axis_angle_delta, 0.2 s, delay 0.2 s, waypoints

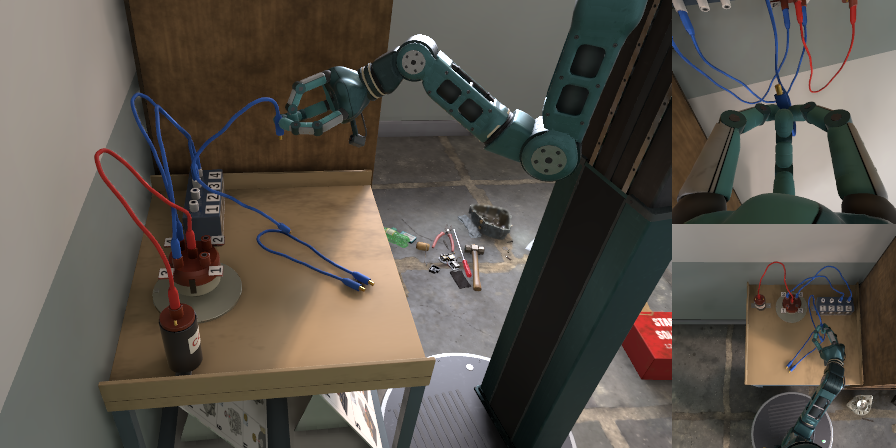R 488 -173 286, 97 14 -22, 4 75 66, 9, tips 0 -12 152, 11 6 149, 12 -7 130. Base. Camera 659 632 705, -26 -74 -62, -96 29 5

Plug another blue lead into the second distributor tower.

position: 6.5 4.3 -6.0; rotation: 0.02 -0.08 1.00 5.0; gripper: 0.5; thumb: 0.0 2.1 -1.3; index: -2.0 -1.1 -1.4; middle: 0.0 0.0 0.0
base: 0.0 0.0 0.0
